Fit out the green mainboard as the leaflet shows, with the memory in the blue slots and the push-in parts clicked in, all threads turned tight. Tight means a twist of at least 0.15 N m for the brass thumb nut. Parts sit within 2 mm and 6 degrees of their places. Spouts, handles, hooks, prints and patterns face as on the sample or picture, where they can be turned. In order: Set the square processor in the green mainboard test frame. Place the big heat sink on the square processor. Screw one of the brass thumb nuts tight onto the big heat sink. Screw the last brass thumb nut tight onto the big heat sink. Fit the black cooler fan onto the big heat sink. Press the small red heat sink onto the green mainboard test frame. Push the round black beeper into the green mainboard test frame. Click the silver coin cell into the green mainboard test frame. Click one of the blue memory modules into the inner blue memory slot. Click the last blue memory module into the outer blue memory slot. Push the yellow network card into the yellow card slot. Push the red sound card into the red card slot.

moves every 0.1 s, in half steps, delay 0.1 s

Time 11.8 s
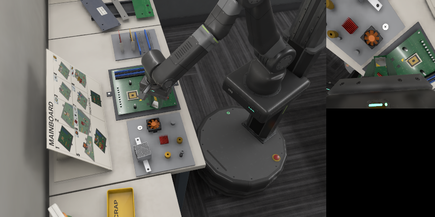C555 R491743433501600500412501548029e555619447

R467498526500536502500
R469500526500536500500
R468500528500536500500
R469500526500536500500
R469502526500536500500
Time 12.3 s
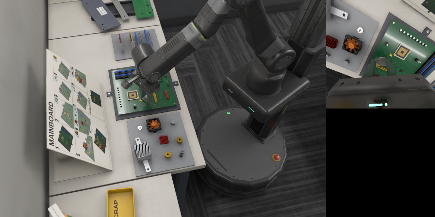C555 R482743440500600500434501575029e549622450

R467504526500536500500
R469504526500534502500
R473506523502532502500
R475508521502528500500
R480510518500524500500
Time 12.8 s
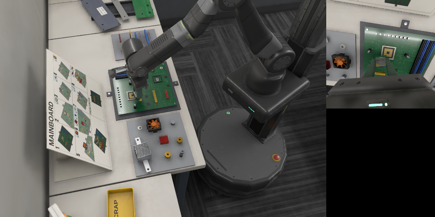C555 R474744447500600500460500592029e544626452

R482512514500520500500
R489514511500516500500
R493516509500512500500
R495512505500506502500
R500510502500502502500
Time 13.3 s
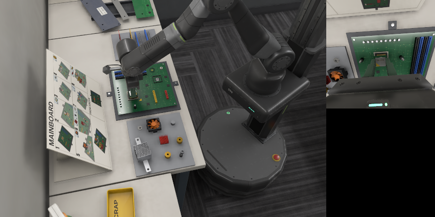C555 R469749451501600500477500597029e539630453

R502506500
hold
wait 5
R504498499
hold
hold
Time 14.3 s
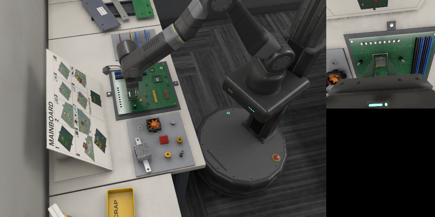C555 R468750451500600500478500598029e538630453

hold
R500502500
R500506500
R502508500
R504508500
hold
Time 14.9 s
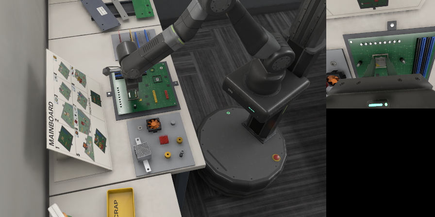C555 R468752451500600500478500598029e538631453

hold
R502500500500502500510
R502500500500502500505
R502500500500500500500
hold
hold
